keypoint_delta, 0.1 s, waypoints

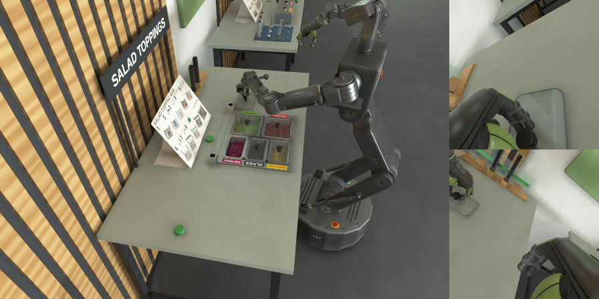R 429 917 1844, -1 100 0, -95 -1 32, 46, tips 15 16 124, 23 77 126, 6 77 125, -10 40 66, -21 39 60. L 72 1148 1668, 0 100 -1, 28 0 -96, 22, tips 15 -26 125, 24 -61 126, 6 -64 125, -10 -40 65, -22 -39 59. Base. Camera 2019, -3 68 73, 100 5 0

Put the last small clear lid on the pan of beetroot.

R499501501496499501505499498t500500500m500500500r500500500l500500500 L500485500495499516504499485t501480495i498509497m500509497r500500496l501500496 B500500500
